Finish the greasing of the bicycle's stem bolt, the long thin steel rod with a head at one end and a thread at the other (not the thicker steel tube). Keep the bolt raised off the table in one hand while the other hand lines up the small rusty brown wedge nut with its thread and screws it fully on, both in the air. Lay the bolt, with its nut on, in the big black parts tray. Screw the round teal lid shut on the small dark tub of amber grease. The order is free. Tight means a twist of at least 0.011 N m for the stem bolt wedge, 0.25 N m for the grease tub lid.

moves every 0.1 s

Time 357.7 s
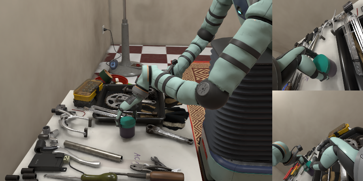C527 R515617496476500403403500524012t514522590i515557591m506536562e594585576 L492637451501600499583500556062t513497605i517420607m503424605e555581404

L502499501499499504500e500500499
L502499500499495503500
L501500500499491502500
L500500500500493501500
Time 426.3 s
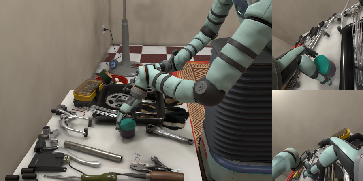C527 R515607499475500403403500525081t513490603i518589604m504589606e599583580 L492638451500600500570500572081t513508604i518414605m504413605e555583410

L500489500
L500482500
L501473500e500500498
L501464499
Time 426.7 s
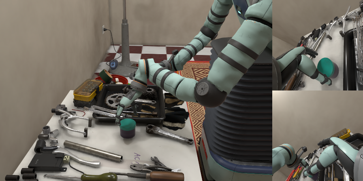C527 R515607499475500403403500525081t513490603i518589604m504589606e599583580 L492630451500600500570500572081t513508604i518414605m504413605e556583409

L500465499
L500473500
L500484500
L501494500
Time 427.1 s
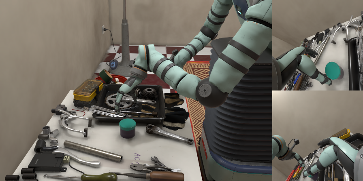C527 R515607499475500403403500525081t513490603i518589604m504589606e599583580 L492618451500600500570500572081t513508604i518414605m504413605e557584411

L501499500
hold
hold
hold
